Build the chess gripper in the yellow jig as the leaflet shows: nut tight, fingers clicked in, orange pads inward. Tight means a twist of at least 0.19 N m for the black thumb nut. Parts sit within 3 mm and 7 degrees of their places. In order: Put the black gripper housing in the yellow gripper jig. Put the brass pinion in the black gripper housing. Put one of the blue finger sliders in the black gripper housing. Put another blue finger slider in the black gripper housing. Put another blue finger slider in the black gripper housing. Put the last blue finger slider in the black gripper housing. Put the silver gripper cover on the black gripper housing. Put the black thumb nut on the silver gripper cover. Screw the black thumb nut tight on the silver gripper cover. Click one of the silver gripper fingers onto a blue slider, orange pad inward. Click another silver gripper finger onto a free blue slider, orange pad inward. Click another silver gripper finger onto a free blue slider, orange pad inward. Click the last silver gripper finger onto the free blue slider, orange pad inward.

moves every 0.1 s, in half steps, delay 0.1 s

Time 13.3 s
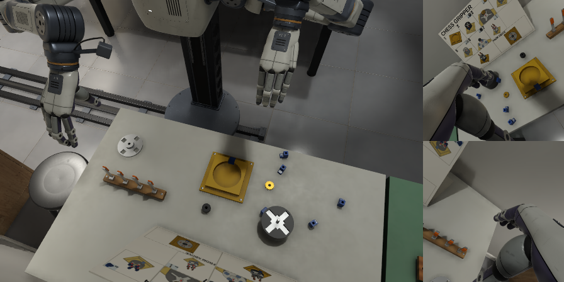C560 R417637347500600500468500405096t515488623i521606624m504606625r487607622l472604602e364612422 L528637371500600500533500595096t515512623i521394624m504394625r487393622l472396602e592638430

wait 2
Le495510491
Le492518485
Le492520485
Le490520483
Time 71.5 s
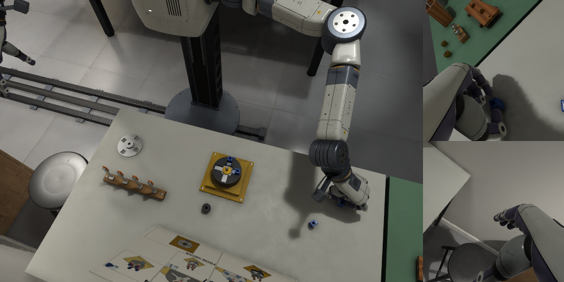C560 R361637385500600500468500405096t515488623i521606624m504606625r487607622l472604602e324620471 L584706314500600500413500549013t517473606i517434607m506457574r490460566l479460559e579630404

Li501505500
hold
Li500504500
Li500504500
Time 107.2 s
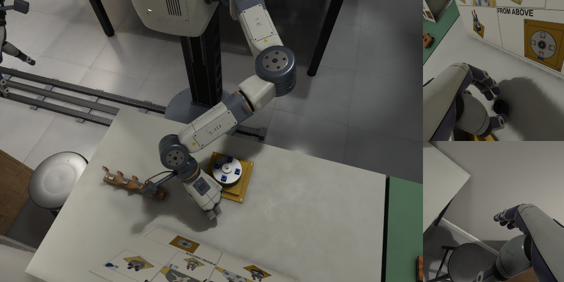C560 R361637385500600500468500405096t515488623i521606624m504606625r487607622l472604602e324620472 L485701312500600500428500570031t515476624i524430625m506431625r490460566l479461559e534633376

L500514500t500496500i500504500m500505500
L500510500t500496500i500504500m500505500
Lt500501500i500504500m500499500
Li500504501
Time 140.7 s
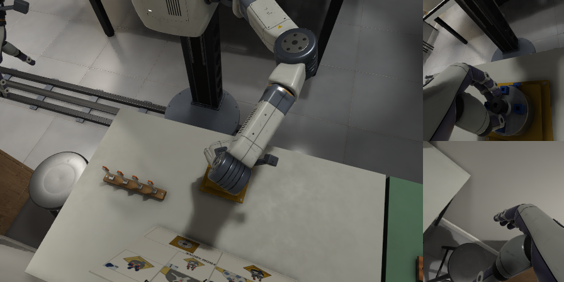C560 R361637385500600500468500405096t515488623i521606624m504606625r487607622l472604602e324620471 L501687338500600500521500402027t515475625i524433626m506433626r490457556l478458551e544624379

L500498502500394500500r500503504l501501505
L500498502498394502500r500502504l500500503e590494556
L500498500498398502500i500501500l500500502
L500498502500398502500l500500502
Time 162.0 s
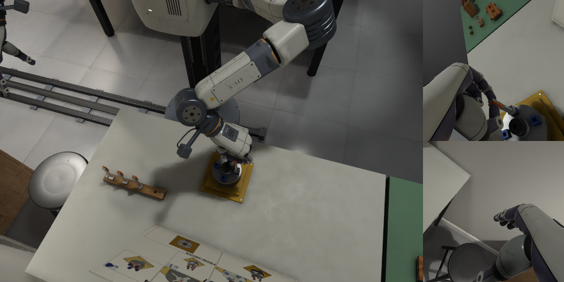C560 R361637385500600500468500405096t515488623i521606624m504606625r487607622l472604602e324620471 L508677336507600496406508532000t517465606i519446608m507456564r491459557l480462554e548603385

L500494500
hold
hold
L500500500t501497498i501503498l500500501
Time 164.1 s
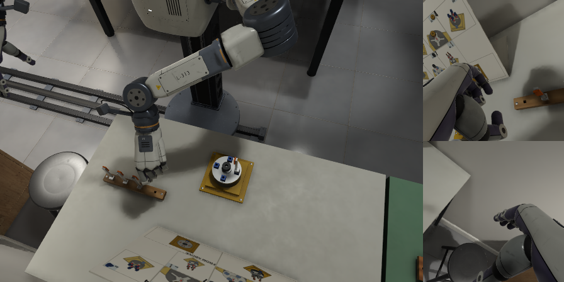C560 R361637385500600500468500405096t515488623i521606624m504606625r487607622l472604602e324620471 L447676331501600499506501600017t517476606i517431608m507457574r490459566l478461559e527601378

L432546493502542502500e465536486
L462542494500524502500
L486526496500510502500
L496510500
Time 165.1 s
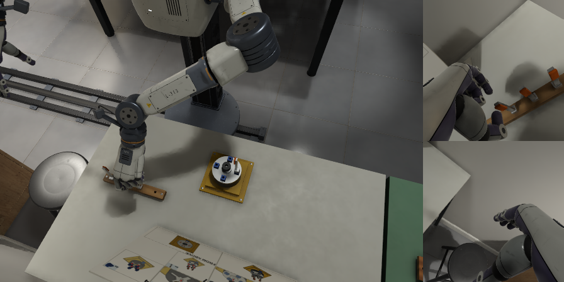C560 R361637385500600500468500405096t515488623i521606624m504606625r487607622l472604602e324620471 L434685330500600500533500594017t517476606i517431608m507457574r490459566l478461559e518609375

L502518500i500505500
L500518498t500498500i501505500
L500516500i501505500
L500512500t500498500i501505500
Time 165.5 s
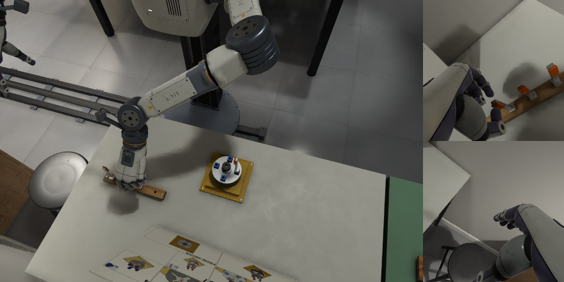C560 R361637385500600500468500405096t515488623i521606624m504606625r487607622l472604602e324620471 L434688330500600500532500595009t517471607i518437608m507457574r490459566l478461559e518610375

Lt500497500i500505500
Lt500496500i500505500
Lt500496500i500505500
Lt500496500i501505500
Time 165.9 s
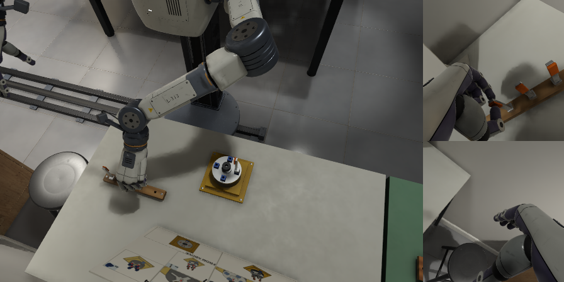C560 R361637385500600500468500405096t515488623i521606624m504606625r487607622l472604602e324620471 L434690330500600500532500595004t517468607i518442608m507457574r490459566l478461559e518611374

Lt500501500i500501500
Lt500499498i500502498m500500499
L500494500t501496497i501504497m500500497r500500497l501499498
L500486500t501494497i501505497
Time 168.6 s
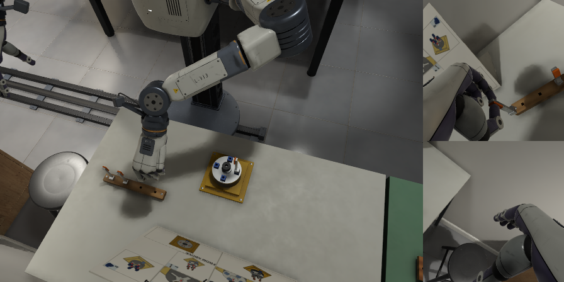C560 R361637385500600500468500405096t515488623i521606624m504606625r487607622l472604602e324620471 L453674330499600498532503595000t517465606i519446608m507457565r490459558l479461553e535603379

L600472501498500500500e596500543
L600478501498500502500e592508546
L602482501496500502500e591516552
L604488501e588524556
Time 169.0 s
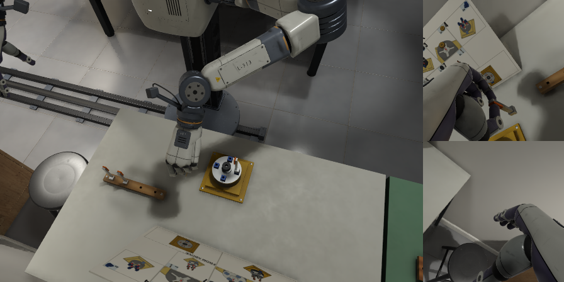C560 R361637385500600500468500405096t515488623i521606624m504606625r487607622l472604602e324620472 L475668330498600495532505595000t517465606i519446608m507457565r490459558l479461553e556603389

L600496503498502500500e582532557
L588506502498502500500e571542552
L570516502498500500500e554544542
L542524501
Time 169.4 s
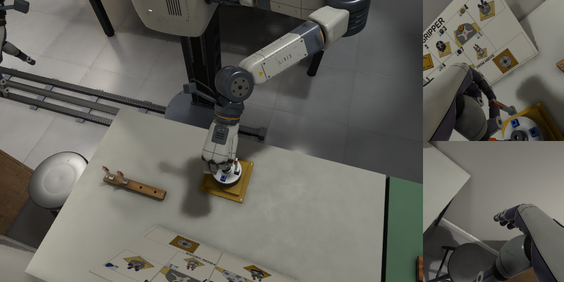C560 R362636385500600500468500405096t515488623i521606624m504606625r487607622l472604602e324620471 L495668331497600493533508594000t517465606i519446608m507457565r490459558l479461553e573610401

L518526500
L504518498
hold
hold
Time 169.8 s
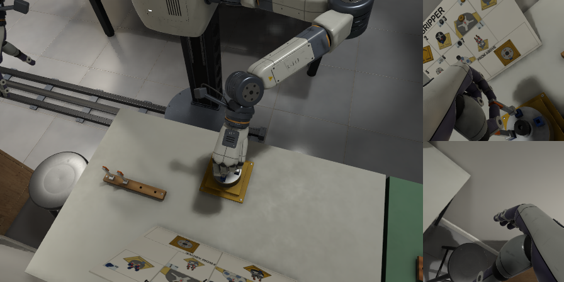C560 R361637385500600500468500405096t515488623i521606624m504606625r487607622l472604602e324620471 L499672331497600493533508594000t517465606i519446608m507457565r490459558l479461553e577614404

L500500500
L500502500
L500504500
L500506500500502500500
L500506500
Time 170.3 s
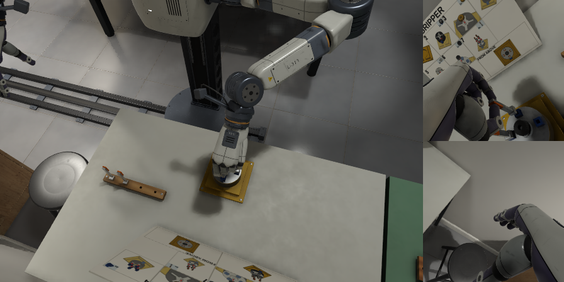C560 R361637385500600500468500405096t515488623i521606624m504606625r487607622l472604602e324620471 L499673331498600493533508594000t517465606i519446608m507457565r490459558l479461553e577614404

L500506500
hold
L500504500
L500504500
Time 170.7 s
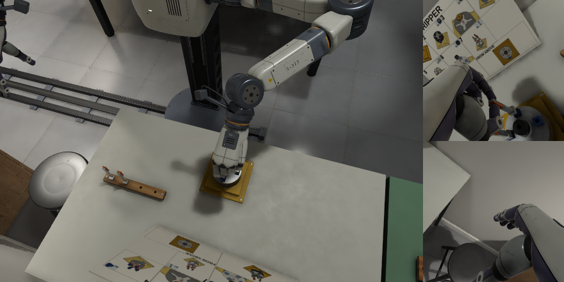C560 R361637385500600500468500405096t515488623i521606624m504606625r487607622l472604602e324620471 L499674331497600493533508594000t517465606i519446608m507457565r490459558l479461553e577615404

L500504500
hold
hold
hold
L500506500
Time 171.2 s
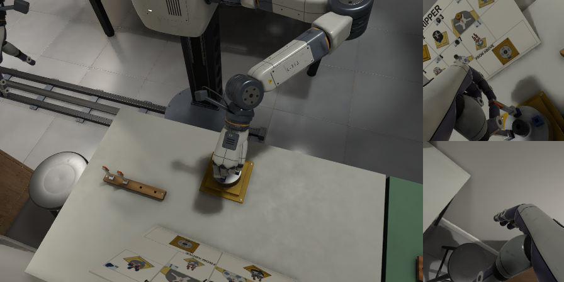C560 R361637385500600500468500405096t515488623i521606624m504606625r487607622l472604602e324620471 L499674331497600493533508594000t517465606i519446608m507457565r490459558l479461553e577615404

L500512500
L500514500
L500512500
L500508500
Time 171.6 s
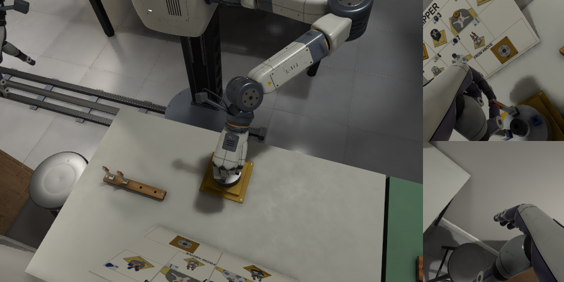C560 R361637385500600500468500405096t515488623i521606624m504606625r487607622l472604602e324620471 L499676331497600493533508594000t517465606i519446608m507457565r490459558l479461553e577616403

L500508500
L500508500
hold
L500502500
L502496500
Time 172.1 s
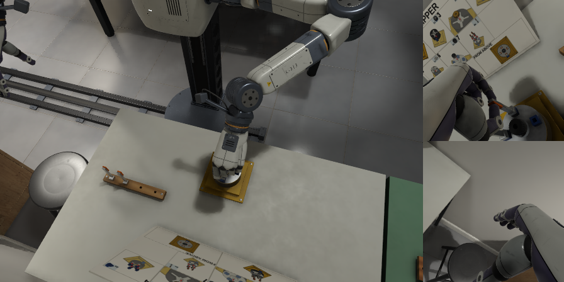C560 R361637385500600500468500405096t515488623i521606624m504606625r487607622l472604602e324620471 L499677331497600492533508594000t517465606i519446608m507457565r490459558l479461553e577616403

hold
L500496500
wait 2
L500500500t500496498i501505497l500501501
Lt500499499i500502499l500500501
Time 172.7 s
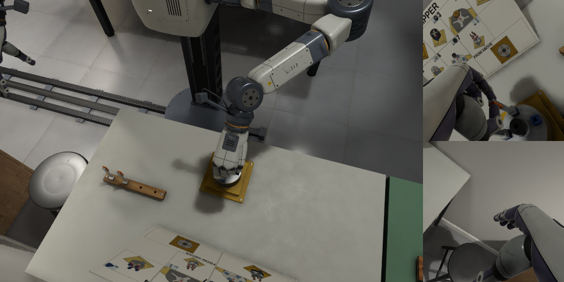C560 R361637385500600500468500405096t515488623i521606624m504606625r487607622l472604602e324620471 L499677331498600493533508594000t517465606i519446608m507457565r490459558l479461553e577616403

Lt500501500i500499500l500499500
L500496500t500504501i500497500l500499500
L498484500t500506501i499495500
L492472499t499512500i498484499m500500504r500500503l500500502
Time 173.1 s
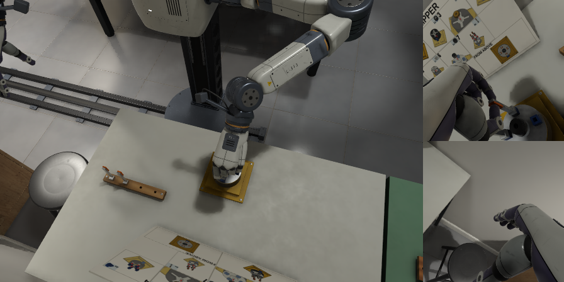C560 R361637385500600500468500405096t515488623i521606624m504606625r487607622l472604602e324620471 L499676331497600493533508594002t517467606i519444609m507457565r490459558l479461554e577616403

L470470501t500508500i499487499m500500506r500500504l501501502
L445474504502500498500t500504499i499492499m499500506r500501503l501501503e463470468
L417482503t500499500m499500505r500500502e445462454
L401490503502500498500t500499500r500500502l500500502e426466444
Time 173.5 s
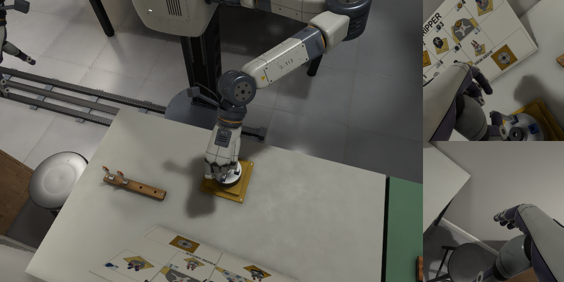C560 R362636385500600500468500405096t515488623i521606624m504606625r487607622l472604602e324620471 L493670331498600493533507594018t517477606i517430608m507457571r490459561l479462556e573612400

L393500504504500498500m500500502r500500502e418472443
L393504504r500500502l500500501e411476446
L393508504502500500500r500500502l500499501e407484450
L393512504502500500500r500500502e402492453
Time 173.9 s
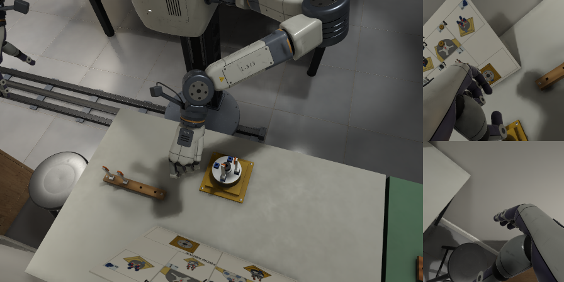C560 R361637385500600500468500405096t515488623i521606624m504606625r487607622l472604602e324620471 L473669332499600495534505594017t517476606i517430608m506457574r490459563l479462558e556606388

L393516504504498500500l500499501e398496459
L395520505r500501501e399500467
L395524505502500498500e398506473
L399528505e398514477
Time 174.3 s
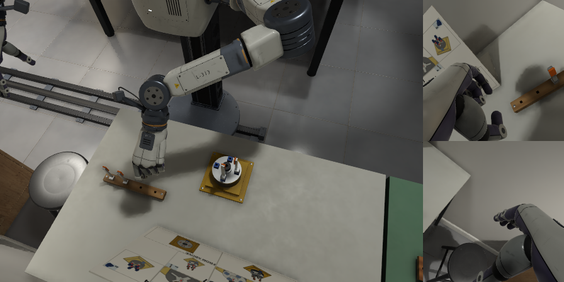C560 R361637385500600500468500405096t515488623i521606624m504606625r487607622l472604602e324620471 L450672333499600498533502595017t517476606i517430608m506457574r490459565l478461559e534604379

L403534506502500500500e403518483
L415538505502500500500
L441540504
L468536501
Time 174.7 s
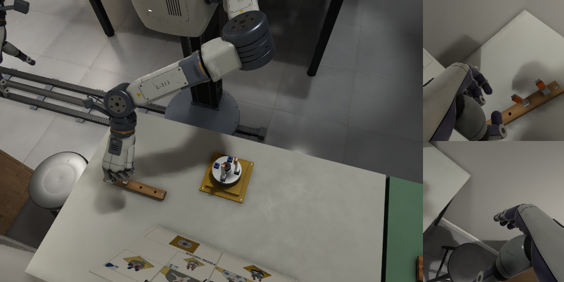C560 R361637385500600500468500405096t515488623i521606624m504606625r487607622l472604602e324620471 L427680334500600500533500594017t517476606i517430608m506457574r490460566l478461559e514608375

L488522499
hold
L500500500
hold
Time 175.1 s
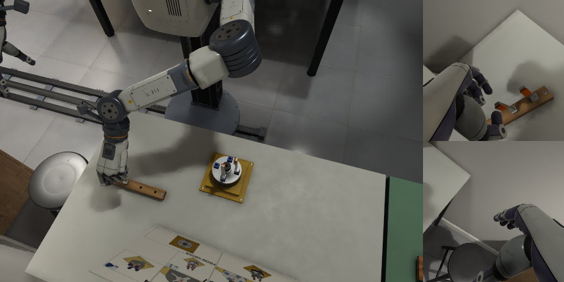C560 R361637385500600500468500405096t515488623i521606624m504606625r487607622l472604602e324620471 L422685334500600500533500594017t517476606i517430608m506457574r490460566l478461559e509612374

L500502500t501495500i501505500
L500506500
L502512500i500505500
L500516500t500498500i500505500
L500518500i501505500
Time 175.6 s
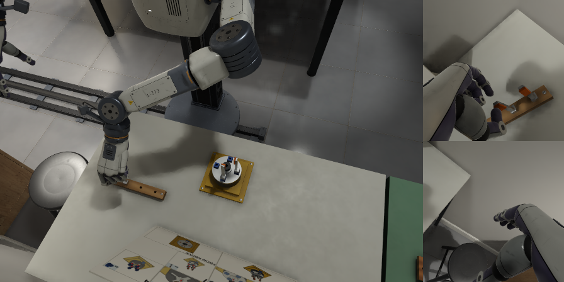C560 R361637385500600500468500405096t515488623i521606624m504606625r487607622l472604602e324620471 L422686334500600500533500595011t518471607i518435608m506457574r490460566l478461559e509612374

L500516500t500498500i501505500
L500512500t500497500i501505500
Lt500496500i500505500
Lt500496500i500505500
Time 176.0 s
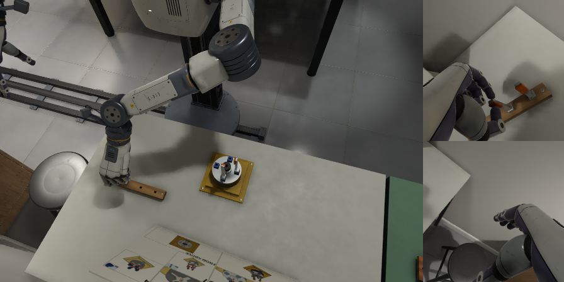C560 R361637385500600500468500405096t515488623i521606624m504606625r487607622l472604602e324620471 L422690334500600500533500594005t518469607i519441608m506457574r490460566l478461559e508614374

Lt500497500i500505500
Lt500497500i501505500
Lt500500498i500502498
Lt501497497i501503497m500500498r500499498l501500499
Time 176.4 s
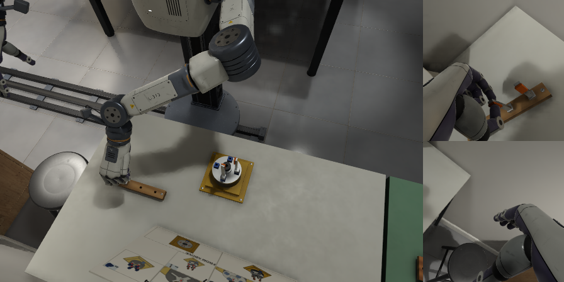C560 R361637385500600500468500405096t515488623i521606624m504606625r487607622l472604602e324620471 L422690334500600499533501594000t518466607i519445609m506457574r490460566l478461559e508614374

L500494500t501495496i501505496m500500497r500500497l501500497
L500486500m500500497
L500478500t500494498i501506497m500500497r500500497l501500497e500484502
L500478500m500500497r500500497e500484502
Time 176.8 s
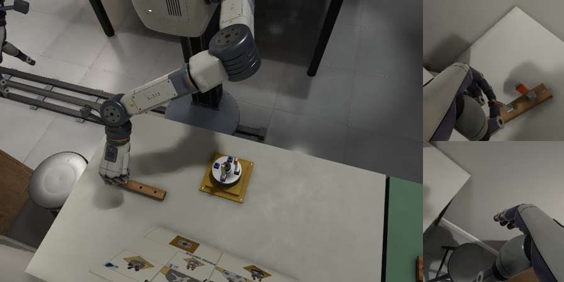C560 R361637385500600500468500405096t515488623i521606624m504606625r487607622l472604602e324620471 L422689334500600499533501594000t518465606i519445608m506457571r490460563l479461557e508614374

L500486500m500500497l500500498e500488502
Lm500500497r500500497l500500498e500494502
L500500500
Lm500500497r500499497l500499498
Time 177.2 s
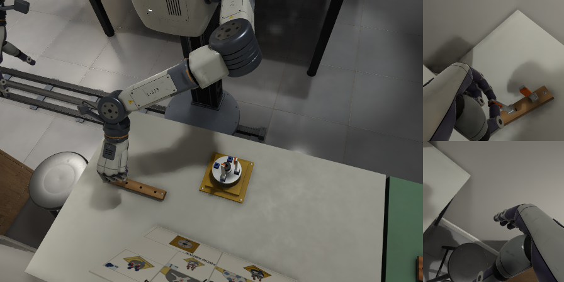C560 R361637385500600500468500405096t515488623i521606624m504606625r487607622l472604602e324620471 L422685334500600499533501594000t518465606i519445608m506457567r491460560l479461554e509611374

Ll501501501
Ll501501501
hold
L500500500
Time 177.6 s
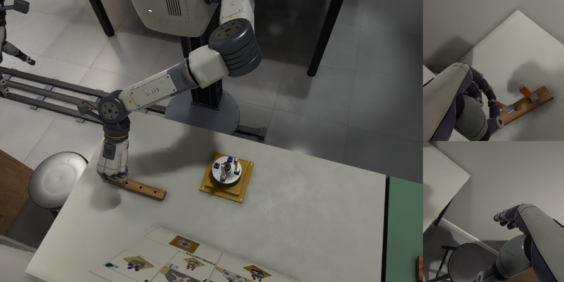C560 R361637385500600500468500405096t515488623i521606624m504606625r487607622l472604602e324620471 L422685334500600499533501594000t518465606i519445608m506457565r491459558l479461554e509611375

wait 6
L514482502500508500500
L534464504500520500500
L562454505500538500500
L586454507500554500500
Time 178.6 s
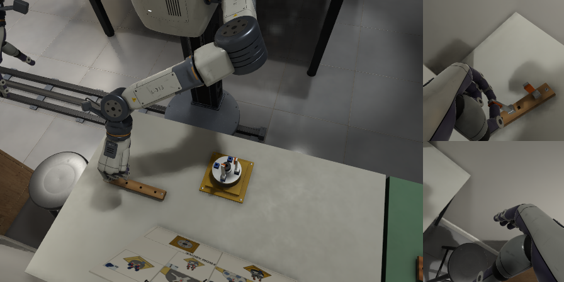C560 R361637385500600500468500405096t515488623i521606624m504606625r487607622l472604602e324620471 L426682334500600499539500592000t518465606i519445608m506457564r491459558l479461554e514609375

L598458509500562502500
L598464509500564502500e625504532
L598470507500564502500e613514536
L596474506500564502500e601530537
